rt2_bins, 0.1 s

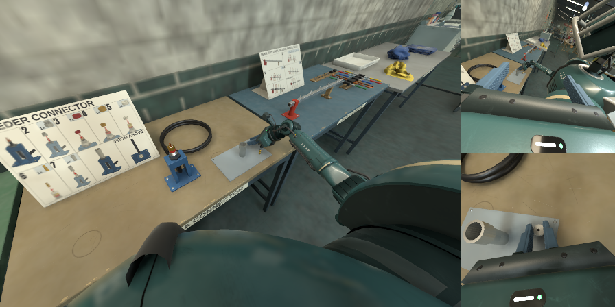R 599 -323 27, 59 46 -67, 61 -79 0, 21. L 168 252 498, 45 -89 -7, -89 -45 9, 110. Base. Head -21 47. Camera 104 -28 537, 64 -24 -73, -35 -94 0

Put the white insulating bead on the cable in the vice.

0 128 129 141 128 128 133 255 128 128 128 128 128 128 0 128 128 128 128 128
